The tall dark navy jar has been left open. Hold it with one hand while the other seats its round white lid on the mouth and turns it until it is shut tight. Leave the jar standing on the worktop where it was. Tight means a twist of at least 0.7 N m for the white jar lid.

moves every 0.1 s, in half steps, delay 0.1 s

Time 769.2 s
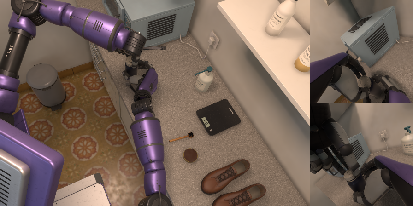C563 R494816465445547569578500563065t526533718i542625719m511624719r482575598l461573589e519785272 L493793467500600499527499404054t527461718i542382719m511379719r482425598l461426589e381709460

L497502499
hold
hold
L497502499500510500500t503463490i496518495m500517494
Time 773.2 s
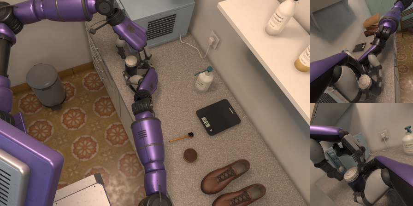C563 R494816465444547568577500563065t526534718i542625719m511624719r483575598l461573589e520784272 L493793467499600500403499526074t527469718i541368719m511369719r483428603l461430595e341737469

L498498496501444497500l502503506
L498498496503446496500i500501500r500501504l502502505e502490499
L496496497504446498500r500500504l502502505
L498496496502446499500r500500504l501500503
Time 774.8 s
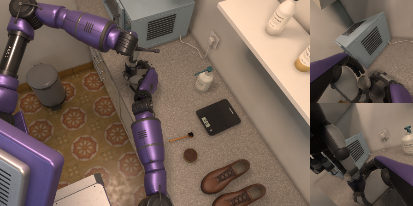C563 R494816465444547568578500563065t526534718i542625719m511624719r483575598l461573589e519784272 L492794467503600499522499402074t527468717i541368719m511368719r483430616l462431605e378717464

L499496498501490506500
hold
hold
hold
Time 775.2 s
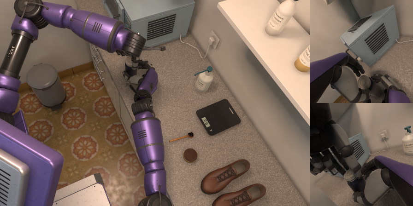C563 R494816465444547568578500563065t526533718i542625719m511624719r483575598l461573589e519784272 L492794467500600500527500404074t527468717i541368719m511368719r483430616l462431605e382716463

hold
hold
L496498500
hold
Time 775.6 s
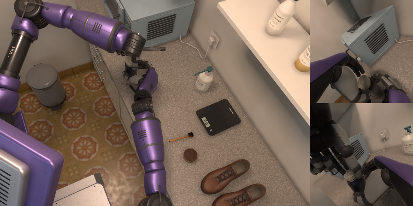C563 R494816465444547568578500563065t526533718i542625719m511624719r483575598l461573589e519784272 L492794467500600500526500403074t527468717i541368719m511368719r483430616l462431605e382716463

hold
hold
Lt499495500i500505500m500505500
hold
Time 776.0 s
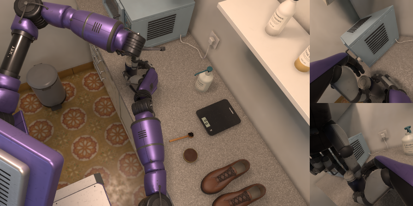C563 R494816465444547568578500563065t526533718i542625719m511624719r483575598l461573589e519784272 L492794467500600500526500403071t527467718i541370719m511370719r483430616l462431605e381716463

Li500505500m500505500
Lt500501500i500505500m500505500
Li500505500m500505500
Li500505500m500505500
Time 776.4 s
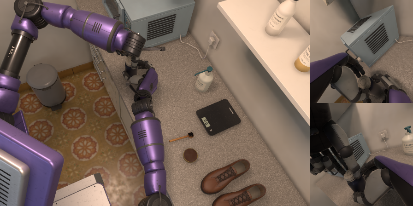C563 R494816465444547568578500563065t526533718i542625719m511624719r483575598l461573589e519784272 L492794467500600500526500403062t526466718i541377719m511377719r483430616l462431605e381716463

Li500505500m500505500
L497500499i500505500m500505500
Rt503539491i497479495 L496502497i500501500m500500499
L498506496t501487498i500504499m500504498r500500498l501500498
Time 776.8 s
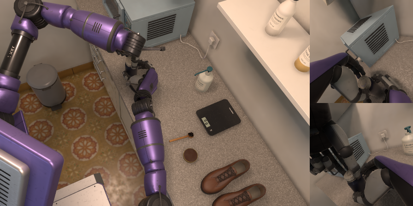C563 R494816465444547568578500563065t526533718i542624719m511624719r483575598l461573589e520784271 L492794467500600500526500403060t526467718i541382720m511381720r483430616l462431605e381716463

Lt502473495i499510497m499511496r500500495l501499495
L499504498t503462491i498517495m499517494r500500495
L497504499i498518495m499518494r500500495l501499496
L497504499r500499495l501499496
